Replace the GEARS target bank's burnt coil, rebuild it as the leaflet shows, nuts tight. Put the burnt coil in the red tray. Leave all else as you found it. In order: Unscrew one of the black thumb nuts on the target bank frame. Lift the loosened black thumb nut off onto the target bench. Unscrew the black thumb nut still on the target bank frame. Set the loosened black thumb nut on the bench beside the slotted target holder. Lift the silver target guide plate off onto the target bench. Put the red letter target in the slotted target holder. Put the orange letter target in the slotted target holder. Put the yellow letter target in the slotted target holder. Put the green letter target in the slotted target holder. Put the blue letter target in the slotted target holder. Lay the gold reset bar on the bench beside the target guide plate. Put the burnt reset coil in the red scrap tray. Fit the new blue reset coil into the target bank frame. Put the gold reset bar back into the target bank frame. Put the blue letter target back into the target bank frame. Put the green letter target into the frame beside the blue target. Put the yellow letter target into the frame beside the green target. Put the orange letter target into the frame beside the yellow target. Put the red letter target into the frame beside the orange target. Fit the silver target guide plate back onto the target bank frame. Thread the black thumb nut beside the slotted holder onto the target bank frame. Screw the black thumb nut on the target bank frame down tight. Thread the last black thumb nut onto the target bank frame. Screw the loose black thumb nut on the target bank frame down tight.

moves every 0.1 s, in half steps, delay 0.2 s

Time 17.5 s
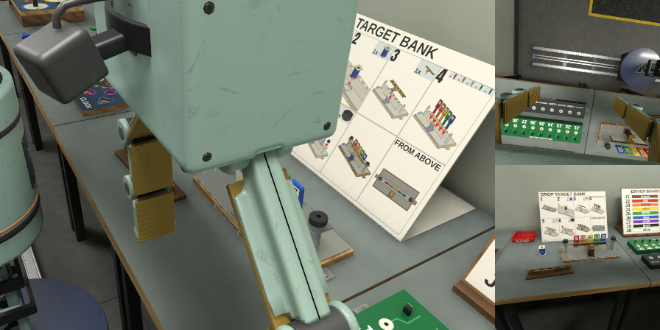C533 R497574302500600500448500586176e432422374

hold
B500503500
B500512500
B500525499
B500537499
B499548499
B499556499
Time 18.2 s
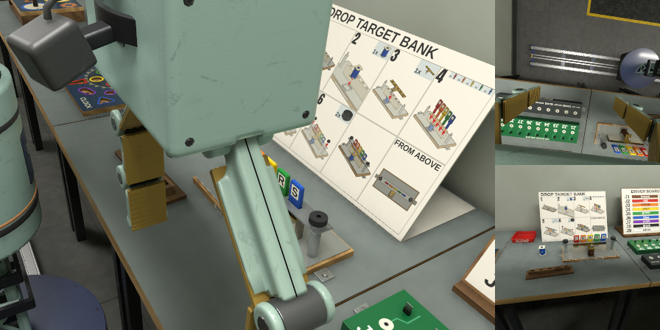C533 R494574307500600501448499586176e430423378

B500561499
B500564499
B499564499
B499561498
B499556499
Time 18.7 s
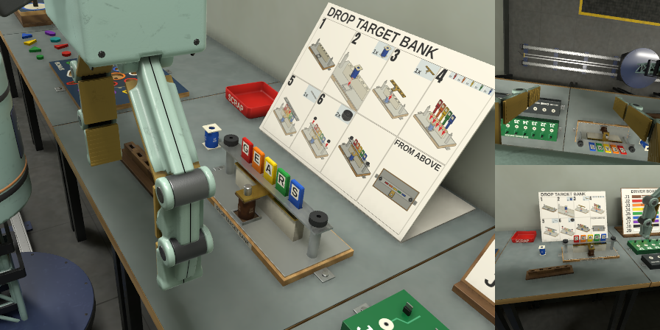C533 R478574332500600500449500586176e415423402

B500549499
B500539499
B499528499
B499515500
hold
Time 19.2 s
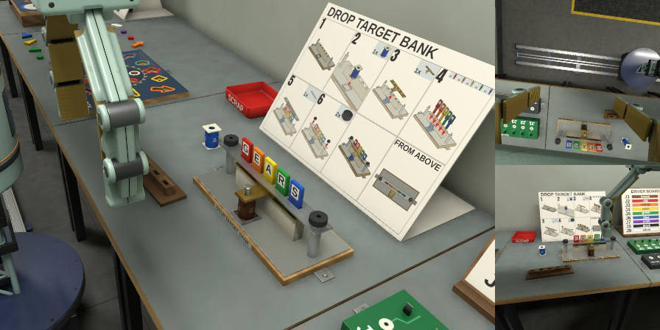C533 R464574354500600500449501586176e400422425

hold
hold
hold
hold
hold
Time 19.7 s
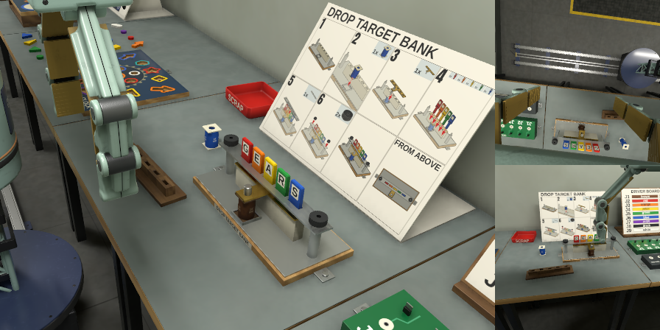C533 R462574355500600500449500586176e398422428

R521502506500504500460
R541506512500512500460
R565512520500534500460
R574512523500554500460
R579512526500564500460
R577514525500568500460
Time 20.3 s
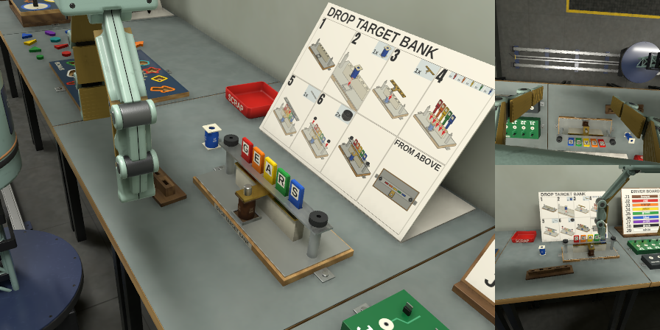C533 R470575358500600500459500591159e402424429

R572514522499570498460
R572514522499570496460
R570512523499568496460
R572514524499568498460
R574516523499570498463
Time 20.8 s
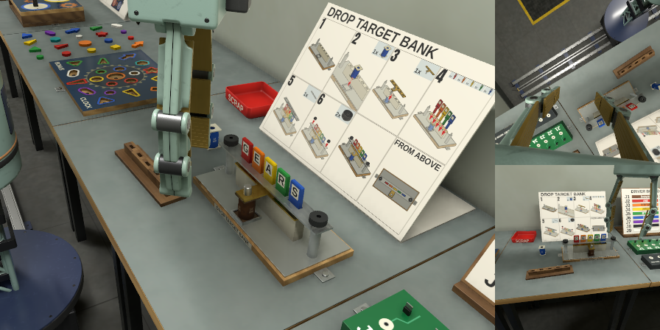C533 R489578364499600500518500598087e415431430

R572516524499570498500
R570516523499570496500
R572518522501570496500
R570520523501570498500
R572518522499568498500
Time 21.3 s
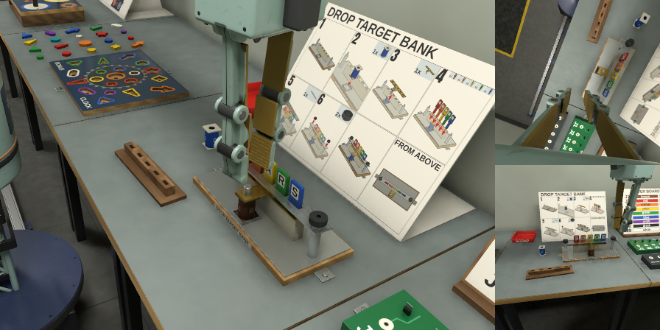C533 R508582370499600500573501569036e426439431

R572522522499566498500
R569526521499560496500
R560534517499544496500
R546536515499526496500
R528536508
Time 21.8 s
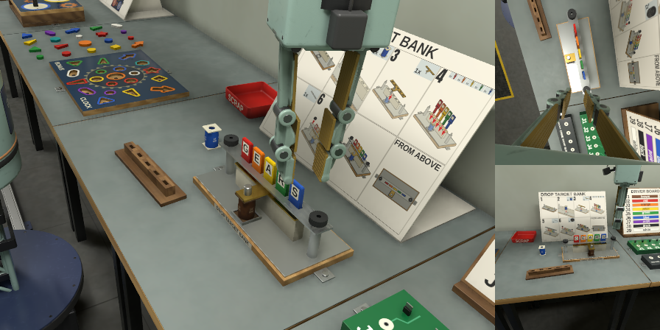C533 R526587375499600500599501516035e439449433

R509530503501502498500
R500518500501500498500
hold
hold
hold
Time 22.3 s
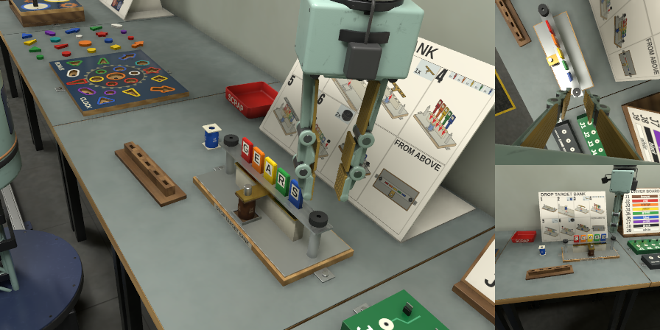C533 R532595378499600500600501504035e444455432

hold
hold
R498528494
R498554492
R498560492
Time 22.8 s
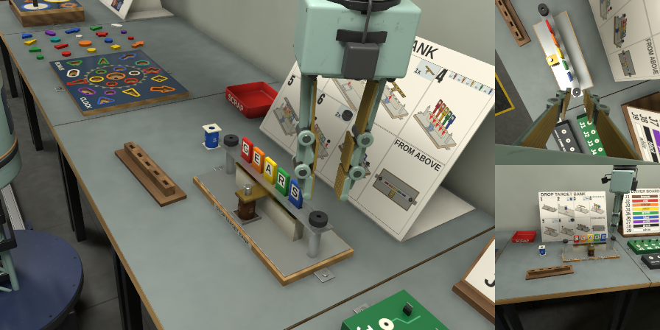C533 R532595378500600500600500504036e444454432

R498538499
R500516500
hold
hold
R500498500498500501464
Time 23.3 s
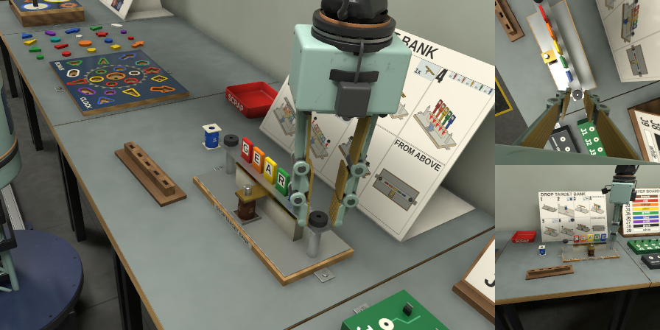C533 R532605376500600501600500504036e446459430

hold
R500500500500500500500
hold
R500500500500494500500
R500500500499466498500
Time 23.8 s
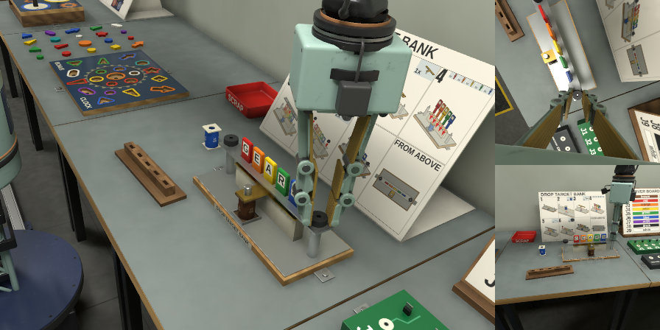C533 R532605376499600500600501504025e447459430

R500500500499434498500
R500500500500416500500
R500500500500414500500
R500500500500414500500
R500500500500414500500
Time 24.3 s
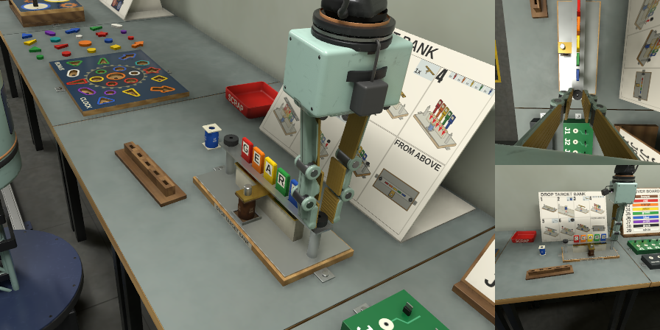C533 R532605376500600500587500548024e447459430

R500500500500414500500
R500500500500414500500
R500500500500414500500
R500500500500412500500
R500500500500412500500
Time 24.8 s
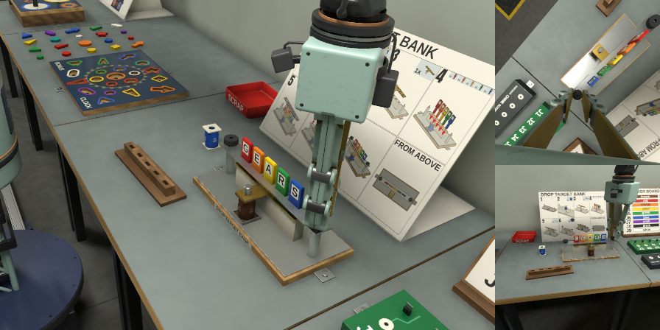C533 R532605376500600500529500596024e446459430

R500500500500414500500
R500500500500414500500
R500500500500414500500
R500500500500414500500
R500500500500414500500
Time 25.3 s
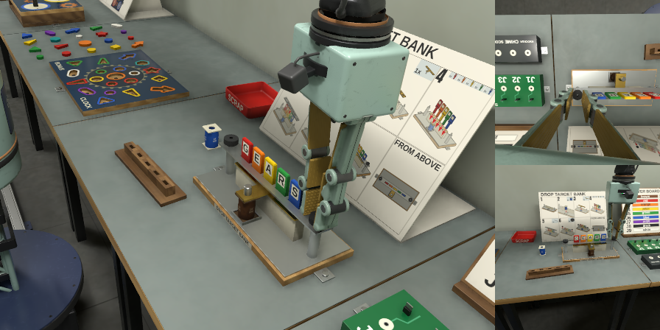C533 R532605376500600500453500588024e446459430

R501500502500414500500
R501500502500414500500
R501500502500414500500
R500500500500414500500
R500500500500414500500
